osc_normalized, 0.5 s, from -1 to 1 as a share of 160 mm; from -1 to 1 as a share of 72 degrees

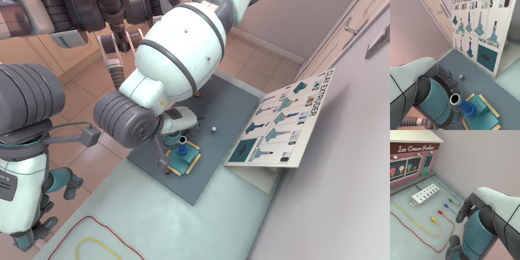R 834 -215 259, 0 0 -100, 73 -69 0, 18, tips 24 32 133, 26 85 135, 8 54 93. L 730 78 171, 0 -1 -100, 41 -91 1, 30, tips 21 -32 153, 33 -83 154, 9 -83 154. Camera 959 1 689, -42 22 -88, 36 93 6

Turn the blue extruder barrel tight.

[0.000, -0.001, 0.000, 0.000, 0.000, 0.000, 0.70, 0.000, 0.000, 0.000, 0.000, 0.000, 0.000, 0.000, 0.000, 0.000, 0.002, 0.000, -0.001, 0.003, 0.002, -0.038, 0.64, -0.001, -0.029, -0.001, 0.000, 0.024, 0.000, 0.000, 0.030, 0.000]
